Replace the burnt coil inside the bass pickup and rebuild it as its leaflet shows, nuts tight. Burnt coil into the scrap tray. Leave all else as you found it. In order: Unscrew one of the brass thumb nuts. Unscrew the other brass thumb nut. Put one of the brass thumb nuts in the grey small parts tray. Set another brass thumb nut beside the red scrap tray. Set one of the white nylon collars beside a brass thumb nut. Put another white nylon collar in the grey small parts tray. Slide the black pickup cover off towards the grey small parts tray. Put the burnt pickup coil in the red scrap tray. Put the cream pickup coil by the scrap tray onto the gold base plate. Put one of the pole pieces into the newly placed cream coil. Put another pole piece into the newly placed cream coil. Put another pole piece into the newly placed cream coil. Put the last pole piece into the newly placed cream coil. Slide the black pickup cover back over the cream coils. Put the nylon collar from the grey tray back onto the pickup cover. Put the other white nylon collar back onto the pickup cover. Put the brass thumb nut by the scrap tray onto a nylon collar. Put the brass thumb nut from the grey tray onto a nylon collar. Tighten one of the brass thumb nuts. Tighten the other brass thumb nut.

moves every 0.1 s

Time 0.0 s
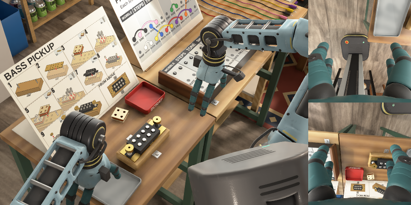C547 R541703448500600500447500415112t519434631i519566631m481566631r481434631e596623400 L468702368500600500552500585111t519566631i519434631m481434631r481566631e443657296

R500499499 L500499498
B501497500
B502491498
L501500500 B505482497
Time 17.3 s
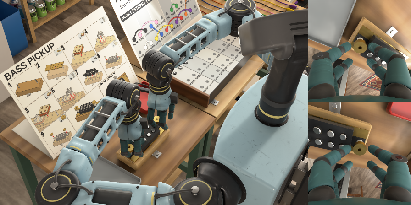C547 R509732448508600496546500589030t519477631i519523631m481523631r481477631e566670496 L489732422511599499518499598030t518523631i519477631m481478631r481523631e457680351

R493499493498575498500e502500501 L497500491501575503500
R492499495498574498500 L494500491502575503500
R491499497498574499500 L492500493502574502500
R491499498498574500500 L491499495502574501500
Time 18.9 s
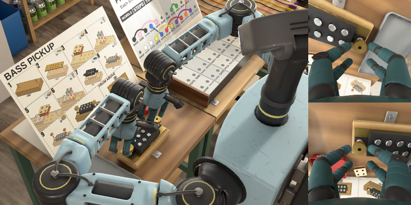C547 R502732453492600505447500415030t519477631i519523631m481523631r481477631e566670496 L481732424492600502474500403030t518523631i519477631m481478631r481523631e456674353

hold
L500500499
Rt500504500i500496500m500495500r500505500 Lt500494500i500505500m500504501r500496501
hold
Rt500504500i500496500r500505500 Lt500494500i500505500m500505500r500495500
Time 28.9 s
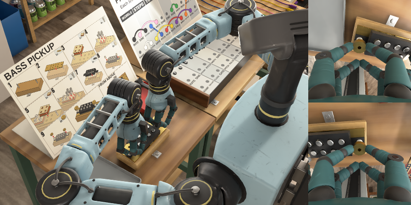C547 R509732448508600495555500583019t519483630i519517631m481504627r481493627e566669496 L489732422510599497528500596019t518517631i519482631m481494627r481506627e457680352

R504500510501425503500 L500499509500426497500
R501500510500425503500 L498499508501425498500
R499499510500426502500 L496499508501425499500
R497499509500426501500 L495499507501425499500
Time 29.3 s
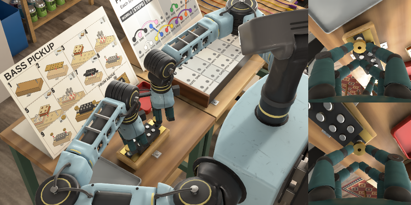C547 R510732452506600502470500595019t519483630i519517631m481504627r481493627e567669497 L489732426511599508443500582019t518518631i519482631m481494627r481506627e457682349

R494499508500426501500e499496500 L493499505500426499500
R493499506500425500500e500495500 L492499503500426500500
R491499504500425500500e496495498 L492499501499426500500
R490499502501425500500 L491499499498425500500
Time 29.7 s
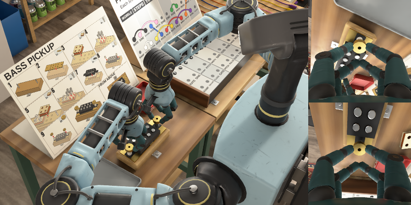C547 R507732454502600505407500536019t519483630i519517631m481504627r481493627e567668497 L485732427501599513400500508019t518518631i519482631m481494627r481506627e457683349

R490499499502426500500 L491499497498425499500
R491499498502430500500 L492499496498429499500
R494499497502451500500 L495499496499450499500
R498499498501474500500 L498499498499474500500
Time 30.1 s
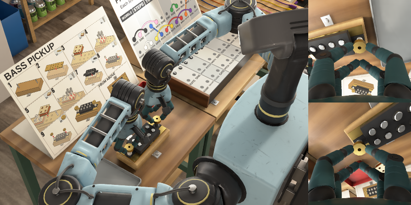C547 R503732454497600507409500458018t519483630i519517631m481504627r481493627e566667496 L482732426493599508426500433019t518518631i519482631m481494627r481506627e458685351

L500499499
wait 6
L501498500
hold
hold
Rt500506498i500490496m500496498r500504498 Lt500494499i500510497m500503499r500497499
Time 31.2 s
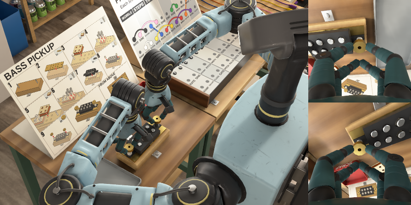C547 R503732454497600507413500451019t519483630i519517631m481504627r481493627e566667496 L482732426492599507431500428019t518518631i519482631m481494627r481506627e458686352

R501499500500504500500t500501500i500501500m500499500r500499500 L502499500500504500500t499500500i500499500m500501500r500501500
R504499501499524500500t500498500i500502500m500502500r500498500 L504499502501525500500t500502500i500498500m500498500r500502500e498494499
R508500501498548500500t500496500i500504500m500504500r500496500 L507499503502548501500t500504499i500496500m500496500r500504500
R510500500498565500500t500495500i500504500m500505500r500496500e504501502 L509499503502565501500i500496500m500495500r500504500
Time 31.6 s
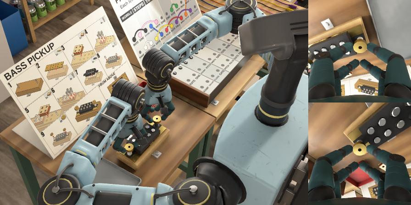C547 R505732455499600506401500484025t519480631i519521631m481507627r481490627e566668496 L483731427495599511410500456025t518521631i519479631m481492627r481509627e457684351

R511500499499572500500t500497500 L510499501502572501500i500498500
R511500497500574500500t500499500i500501500m500506501r500496501 L511499499502574500500i500499500m500492502r500507502
R510500495500574500500m500510502r500493502 L511499497502574500500t500500501m500491503r500509503
R508499493500574500500m500511503r500492503 L510499495501574500500i500499500m500491503r500509503
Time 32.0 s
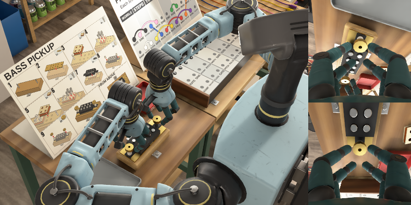C547 R508732454504600504425500566029t519477631i519523631m481515628r481484629e567668497 L487731427506599513409500541028t518523631i519478631m481483629r481517629e457682349

R507499491500574500500m500509503r500493503 L508500494500574500500m500493502r500507502
R505499489501575499500m500506502r500495502e497500500 L507500492500574501500
R503500489501575498500t500499501 L506500491499575501500t500501500m500497501r500503501
R500499489500574497500r500498500 L504500490500575502500
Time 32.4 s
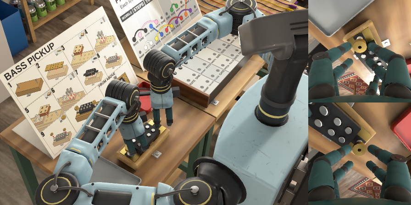C547 R510732450507600500504500600030t519477631i519523631m481522631r481478631e566669496 L489731424512599503474500597029t518523631i519477631m481478631r481522631e457681350

R498499489499574497500 L502499490500574502500
R496499491499574498500m500501500 L499500489501574503500
R494499492498575498500 L497500490501574503500
R492499494498575499500e504500502 L495500491502574503500
